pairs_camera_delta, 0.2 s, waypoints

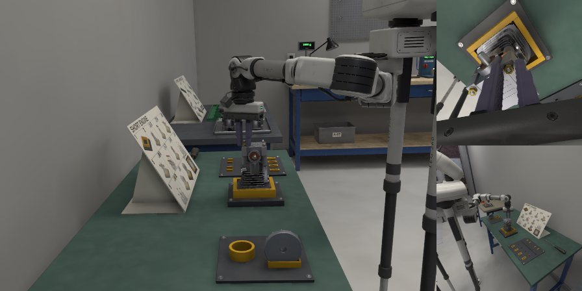R 79 -11 1230, 4 97 24, -90 -7 43, 16. Base. Camera 1290, -4 -97 -23

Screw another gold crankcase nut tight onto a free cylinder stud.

position x=+0 y=+0 z=-1 rotation rx=-1.8 ry=-50.6 rz=-11.8 | base forward=+0 left=+0 turn_left=+0.0
